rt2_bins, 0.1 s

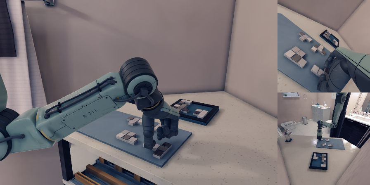R 493 -135 28, 0 0 -100, 95 33 0, 12, tips 22 34 129, 23 79 130, 8 52 89, -13 48 80. Base. Camera 134 -538 362, 56 77 -31, 81 -59 -1

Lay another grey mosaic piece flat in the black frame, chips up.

0 128 128 125 128 128 128 227 128 128 128 128 128 128 128 128 128 128 128 128 128 128 128
